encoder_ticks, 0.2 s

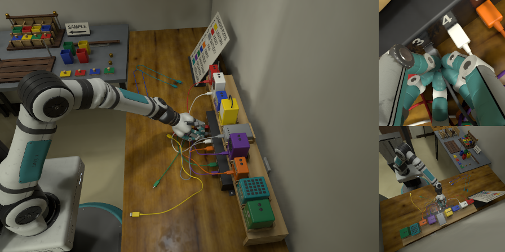R joints -37 29 107 102 -26 106, 647 301 25, 70 -3 -72, -72 2 -70, 3, tips 0 -15 143, 13 -4 149, 5 3 144, -6 3 145, -14 -5 148. Torso joints 471. Base. Camera 511 -348 906, 8 62 -78, 99 -12 1
1632,2383,3270,3207,1748,3257,3,0,-15,143,13,-4,149,5,3,144,-6,3,145,-14,-5,148,471,0,0,2048

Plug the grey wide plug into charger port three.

1632,2389,3266,3203,1748,3261,0,0,-15,142,-6,2,138,-2,-3,139,3,-4,139,2,0,139,470,0,0,2048
